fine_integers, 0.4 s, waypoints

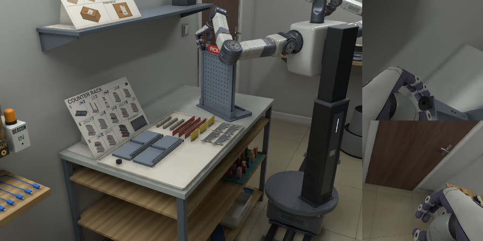R 361 -421 396, 2 4 -100, 100 -4 2, 17, tips 15 31 125, 24 63 125, 6 63 126, -10 40 66, -22 39 59. L 450 461 369, 0 -1 -100, -95 -31 1, 19, tips 15 -29 124, 24 -63 126, 6 -63 125, -10 -40 59, -21 -40 54. Base. Camera -1198 1650 791, 78 -48 -40, -53 -85 -2
36061,-42086,39591,-22513,-21728,-607,1717,1481,3073,12474,2381,6260,12538,593,6320,12561,-985,3993,6579,-2164,3850,5931,45033,46100,36858,25377,-18334,27,1878,1538,-2888,12420,2367,-6269,12569,640,-6262,12495,-959,-4036,5926,-2116,-4021,5372,0,0,0

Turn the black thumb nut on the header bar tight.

36078,-42130,39579,-22514,-21729,-595,1661,1475,3037,12388,2381,6244,12533,595,6314,12563,-992,4016,6506,-2144,3854,5928,45054,46059,36798,15478,-27261,-25,373,1647,-4706,11807,2202,-5187,12181,553,-5568,12189,-1057,-4208,5574,-2127,-4147,5112,0,-2,-1
